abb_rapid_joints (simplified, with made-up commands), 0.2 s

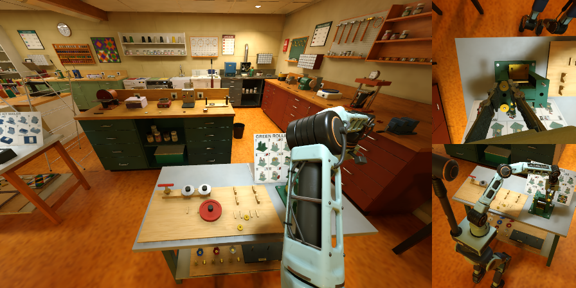R joints 5 48 -51 71 36 77 103, 530 -317 191, 0 0 -100, -39 92 0, 22. Torso joints 340. Base. Camera 9 143 678, 84 8 -54, 9 -100 0
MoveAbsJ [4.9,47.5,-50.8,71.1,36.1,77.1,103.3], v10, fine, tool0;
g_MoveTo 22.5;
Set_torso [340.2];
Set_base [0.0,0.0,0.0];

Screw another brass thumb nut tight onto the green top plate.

MoveAbsJ [3.8,48.3,-52.9,71.4,37.8,77.5,111.9], v50, fine, tool0;
g_MoveTo 34.7;
Set_base [-0.2,0.0,0.0];
